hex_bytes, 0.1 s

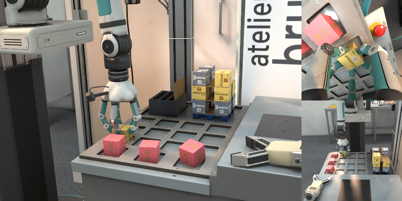R -102 400 1081, 1 100 -1, 29 0 96, 50, tips 0 -32 147, 30 -9 146, 19 27 146, -19 27 146, -30 -9 146. Base. Camera 446, -1 28 96, 100 4 0

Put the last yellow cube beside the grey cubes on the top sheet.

8098027AA800800800CB4800800800800800800800800800800800800800800800800800800
